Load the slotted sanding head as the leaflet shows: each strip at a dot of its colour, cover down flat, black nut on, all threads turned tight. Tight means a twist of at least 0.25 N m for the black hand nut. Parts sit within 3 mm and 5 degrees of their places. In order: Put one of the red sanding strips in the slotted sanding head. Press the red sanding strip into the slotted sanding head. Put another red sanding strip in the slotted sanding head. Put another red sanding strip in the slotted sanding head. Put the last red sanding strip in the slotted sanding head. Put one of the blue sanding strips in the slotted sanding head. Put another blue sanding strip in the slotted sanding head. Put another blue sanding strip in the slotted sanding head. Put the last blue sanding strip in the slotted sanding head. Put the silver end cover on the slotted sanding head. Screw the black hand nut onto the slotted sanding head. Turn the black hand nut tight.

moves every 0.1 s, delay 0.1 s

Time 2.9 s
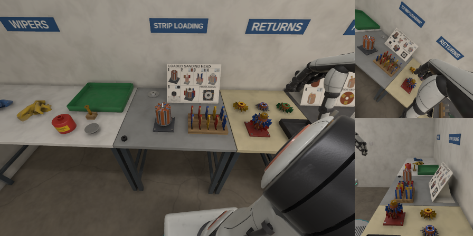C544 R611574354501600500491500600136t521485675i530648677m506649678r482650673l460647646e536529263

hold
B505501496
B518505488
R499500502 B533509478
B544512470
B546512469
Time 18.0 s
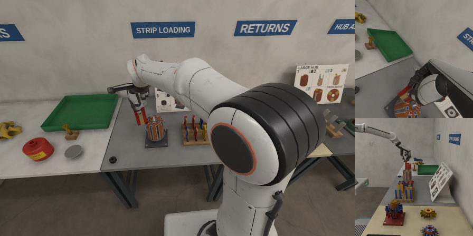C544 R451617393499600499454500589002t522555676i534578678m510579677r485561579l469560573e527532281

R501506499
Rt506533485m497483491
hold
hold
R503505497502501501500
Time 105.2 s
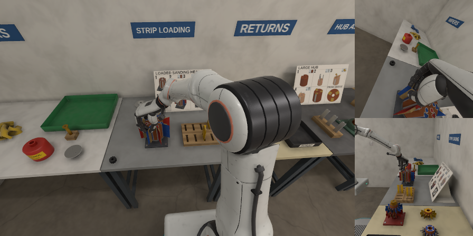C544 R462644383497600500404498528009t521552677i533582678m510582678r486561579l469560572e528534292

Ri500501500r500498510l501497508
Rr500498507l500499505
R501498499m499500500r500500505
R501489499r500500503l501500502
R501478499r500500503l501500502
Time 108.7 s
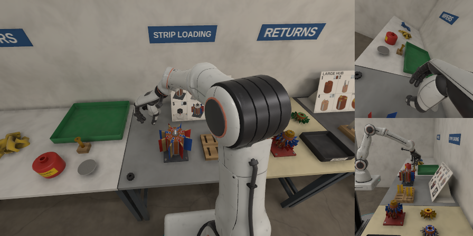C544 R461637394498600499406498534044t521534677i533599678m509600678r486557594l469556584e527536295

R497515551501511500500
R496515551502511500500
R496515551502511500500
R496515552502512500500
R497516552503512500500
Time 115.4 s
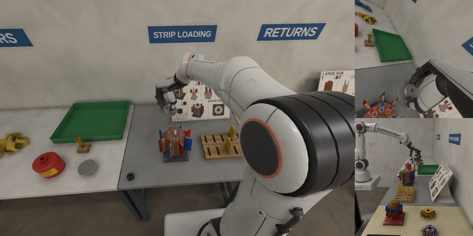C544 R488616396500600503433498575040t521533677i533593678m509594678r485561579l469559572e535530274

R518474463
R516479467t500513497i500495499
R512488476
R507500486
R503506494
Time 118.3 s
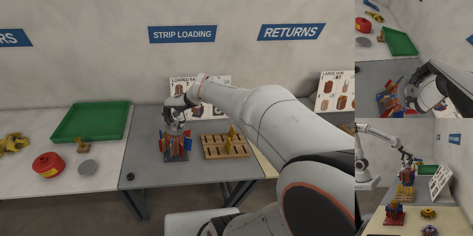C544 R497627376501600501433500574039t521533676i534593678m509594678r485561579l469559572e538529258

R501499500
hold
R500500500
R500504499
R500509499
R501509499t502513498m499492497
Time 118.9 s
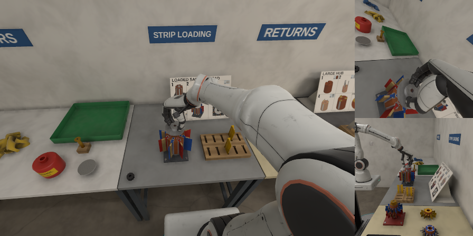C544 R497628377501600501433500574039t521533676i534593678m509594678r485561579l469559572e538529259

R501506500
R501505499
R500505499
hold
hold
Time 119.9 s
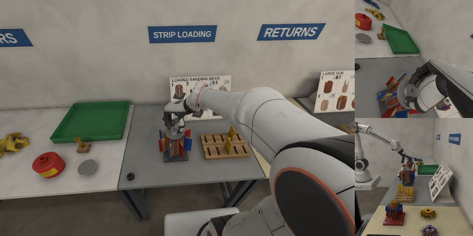C544 R497635377501600501433500574039t522533677i534593678m508594678r485561579l469559572e538529262

R500506499
R500505499
R501503500
R501504500
hold
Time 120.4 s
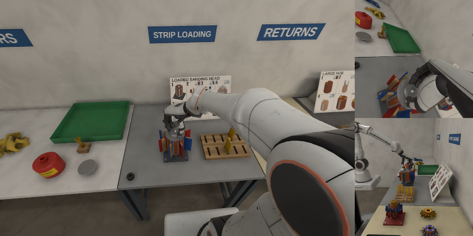C544 R497638377501600501433499574039t521533677i534593678m508594678r485561579l469559572e538529263

hold
R500504499500492501500
R500504499500484501500
R501504500500481500500
R501501500500483500500
R500501499500489501500
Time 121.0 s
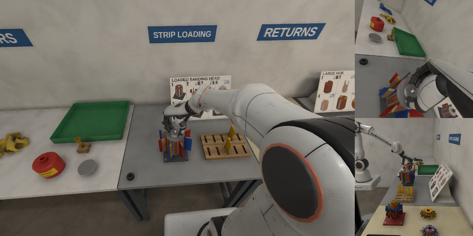C544 R497639376501600502420499561039t522533677i534593678m508594678r485561579l469559572e537529268

Rt498513497
R500501499
hold
R500501499t498510498i499496499m501496498
R500501499500501500500t499503500i500499500m500499500
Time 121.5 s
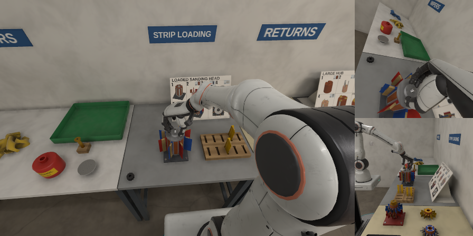C544 R497639376500600501415499553039t523533677i534593678m508593678r485561579l469559572e537529270

R500500499500502500500t500499500i500501500m500501500
R500500499500503500500t500499500i500501500m500501500
R500500499500503501500t500498500i500502500m500502500
Rt501498500i500503500m500503500
R501499499t501495500i500507500m500508500r500499502l500499502
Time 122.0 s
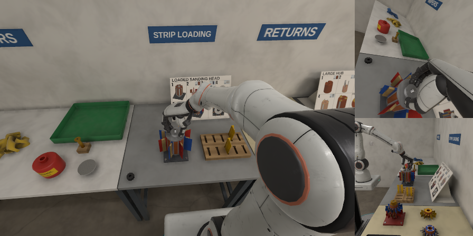C544 R497639376500600501418499557044t522530677i534595678m508596678r485561579l469559572e537529269

Rt500495500i500508500
Rt499497500r500497508l501497507
Rt498502500r500498505l501499504
Rt499504500m501500500r500498509l502498508
R500498500t499506500i500498500m501498500r500499508l501499507
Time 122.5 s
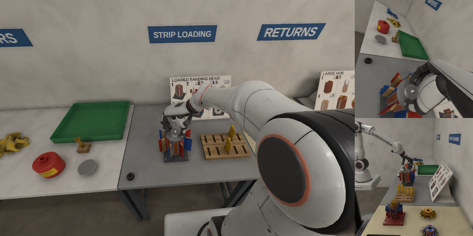C544 R497639376500600501418499557055t522527677i534603678m508603678r486558586l469557578e537529269

R500490500t500505499i499497499m500498499r500499506l501499505
R500481498t500502500i500498500m500499500
R495480494t500501500
R487486490500499500500
R476498483500497499500
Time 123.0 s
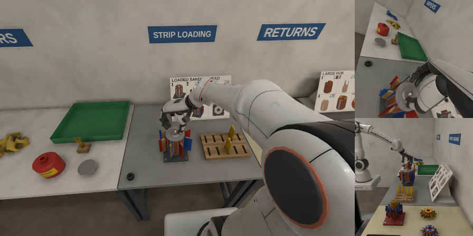C544 R495632375500600501418499557048t522532677i534601678m509602678r486557593l470555584e537529266

R468509477500495500500
R464516474500494500500
R462519473500494500500
R462521472500494501500
R464522472500494501500
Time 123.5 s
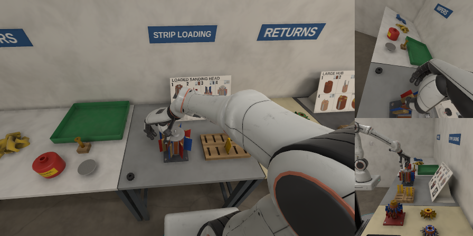C544 R477639362501600501413500549048t522532677i534601678m509602678r486557593l470555584e538529262

R463523472500494501500
R462523472500494502500
R463523473500494502500
R463523473500495501500
R464523473500495501500
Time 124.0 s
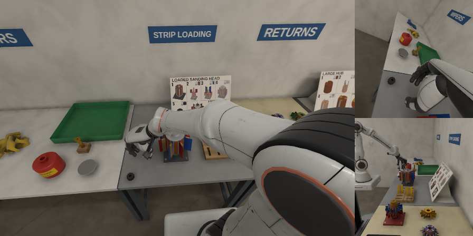C544 R457651348501600501408501539048t522532677i534601678m509602678r486557593l470555584e536529267

R465524474500494502500
R471523478500495502500
R478521483
R488518490500499502500
R497514496
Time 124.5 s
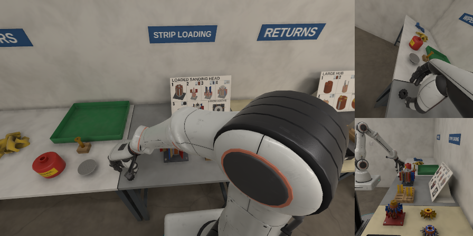C544 R440664336501600501405501532048t522532677i534601678m509602678r486557593l470555584e528530275

R501507500
hold
R501499500
hold
hold
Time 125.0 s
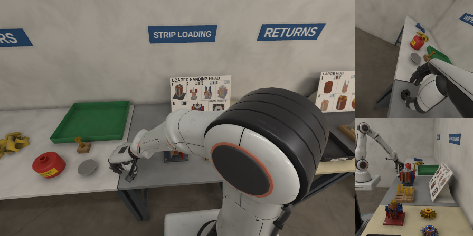C544 R440667336500600501405499531048t522532677i534601678m509602678r486557593l470555584e525531277

R501510500
R501521501
R502525501
R502521500500500500500
R502515500
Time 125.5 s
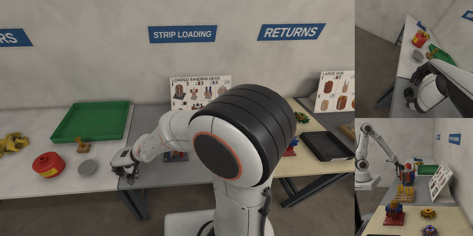C544 R440676336500600501405500531048t522532677i534601678m509602678r486557593l470555584e521533282

R501509500
R501504500
hold
hold
hold
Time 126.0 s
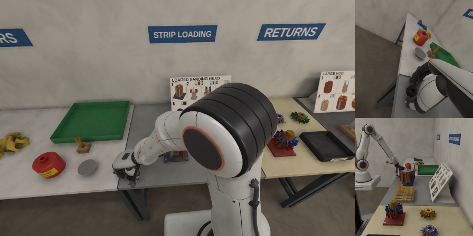C544 R440680336500600501405500531048t522532677i534601678m509602678r486557593l470555584e518534285

Rt500505500i500494500m500495500
hold
Rt500505500i500494500m500494500
Rt500505500i500494500m500494500
Rt499505500i500494500m500494500
Rt499505500i500494500m500494500
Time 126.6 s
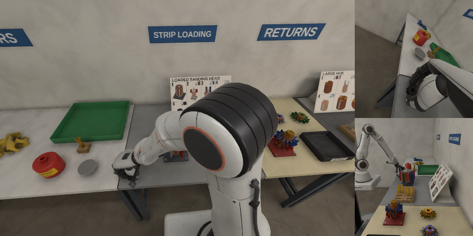C544 R440680336500600501405500531035t522538677i534594678m509594678r486557593l470555584e518534285

Rt500501499i499498499m500499499
Rt501507498i499497499m500497498r500500499l500500499
Rt501513496i499495498m500495497r500500496l501501496
Rt502517496i499493498m500493498
Rr500500496l501501496
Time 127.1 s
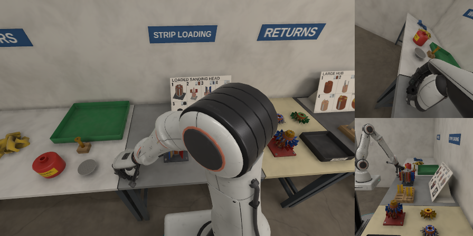C544 R440680336500600501405500531030t521540676i534590678m509592678r486557592l470556583e518534285

Ri499493498r500500496l501501496
Rt501512497i499494498r500501496
Rt501510498i499495499m499494498r500501496l500501497
Rr500501496l500501497
R501493499r500501496l500501497
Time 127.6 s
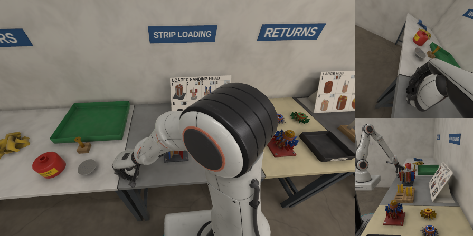C544 R440680336500600501405500531029t521541676i534590678m509592678r486558585l470557577e518534285

R501483499r500501496l500501497
R504474502500498501500
R510470506500495500500r499502498l500501498
R516468511499493500500
R524467516499489500500t501513497i499494498m500493497r499502499
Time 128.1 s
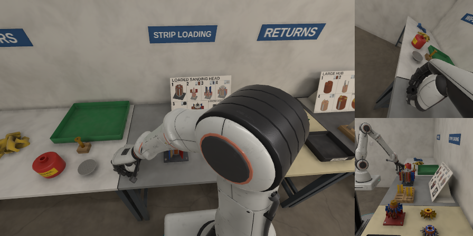C544 R442670337499600502404499528029t521540676i534590678m509592678r486559580l469559573e524532279

R531466521499485499500t501514497i499493498
R537466524499483499500t502515496
R538467525499483499500
R538469525499484498500
R538470526499484498500
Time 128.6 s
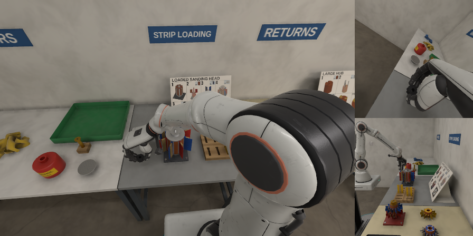C544 R458652348498600502400498502029t522541676i534590678m509592678r485561579l469559572e531530276

R539470526499483498500
R539470526499483498500
R538470525498484498500
R538471526498483498500
R539472527499483498500
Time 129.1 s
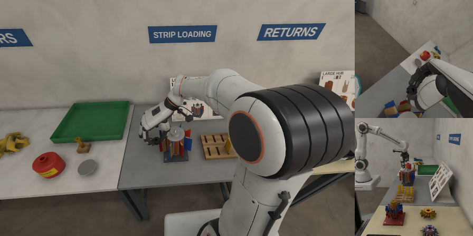C544 R478635362499600502404499471029t522541676i534590678m509592678r485561579l469559572e533531283

R537477525499485498500
R533484522498488499500
R526494518498492499500
R516505511499495498500
R507512504
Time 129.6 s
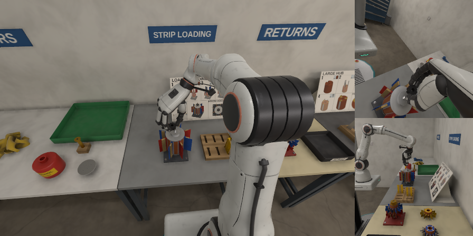C544 R496625374499600501414499449029t522541676i534590678m509592678r485561579l469559572e534535296

R502509500
Rt500510498i499495499m500495499
Rt501511497i499494498m500494498
Rt501510498i499495498m500495498
R501500499m500494498
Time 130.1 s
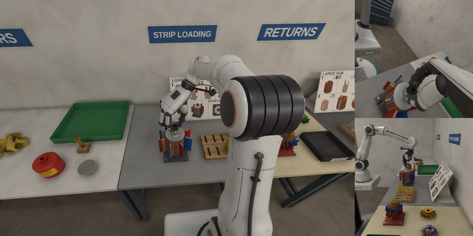C544 R498629375500600500415501447029t521541676i534590678m509592678r485561579l469559572e534536299

R501502499i499495499
R502504500
R501505500
R501505499
R501505499
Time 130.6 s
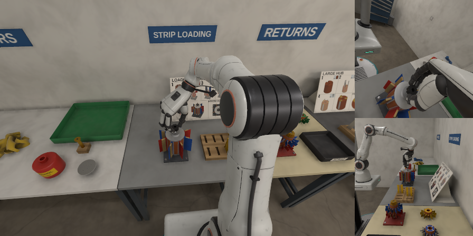C544 R498630376500600500415501447029t521540677i534590678m509592678r485561579l469559572e534537299

R501504499
hold
R500500499
hold
hold
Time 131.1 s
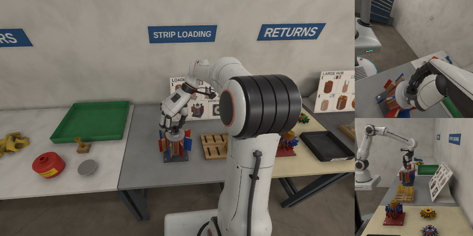C544 R498633376500600500415501447029t522540677i534590678m509592678r485561579l469559572e534537300

R501500499
R501502499
R501502499
R501501499500501500500
R500500499500508500500
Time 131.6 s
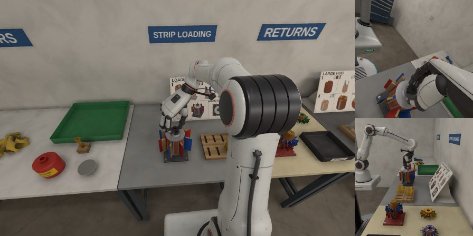C544 R498633376500600500415500447029t522540677i534590678m509592678r485561579l469559572e534537300

R500500499501515500500
R500500499501518500500t501512497
R500500499501519501500t501514497i499494498m499493498
R500500499500519501500t501515496i499493498
R500500499501519500500
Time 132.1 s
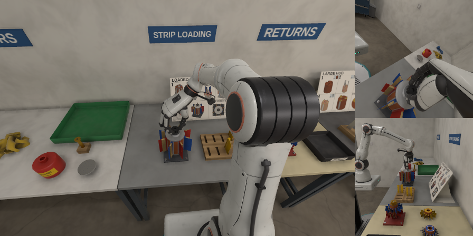C544 R498634376500600500404501471029t522540677i534589678m509592678r485561579l469559572e535534293

R500500499501519500500
R500500499501517500500
R500500500501511500500
hold
hold
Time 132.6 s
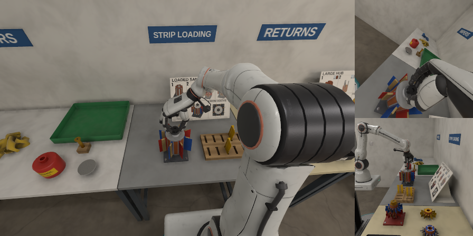C544 R498634376501600500400501502029t521540676i534589678m508591678r485561579l469559572e536532285

R501499500t501511498i499495499m500495498
Rt500504499i500498499m500498499
Rt500499500i500501500m500501500
Rt500499500i500501500m500501500
Rt500498500i500502500m500502500
R499499499t500498500i500502500m500502500
R492499500t500494500i500507500m500505500r500499502l500499502
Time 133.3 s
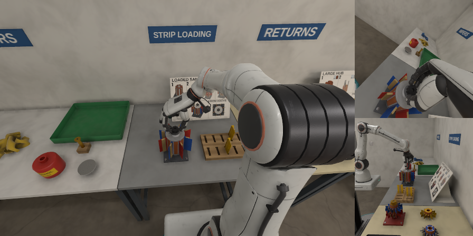C544 R498633376501600501400501502034t521538677i534592678m509594678r485561579l469559572e537531284

R486500500t500492500i500510500m500508500r501496505
R487500494500496500500t500494500r500498508l501497507
R490500486500492500500t499499499i499504500r500499506l501499504
R489500484500491501500t500504499r500500504l501498507
R486499487500490501500t500507499r500500503l501499506
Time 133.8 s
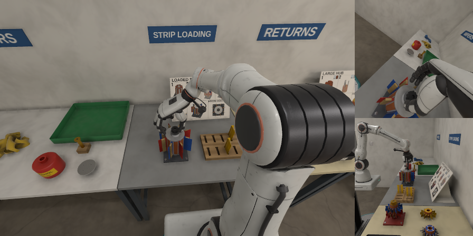C544 R492634372501600501400501494059t521521677i534602678m509602678r486558587l469557578e535531284

R484499493500490501500t500511499r500500503
R484500499500490501500t498514499r500500503
R486499505500490501500t494516498r500500503l500500501
R489499511500489500500t490513498r500500503
R495500515500489500500t487507499
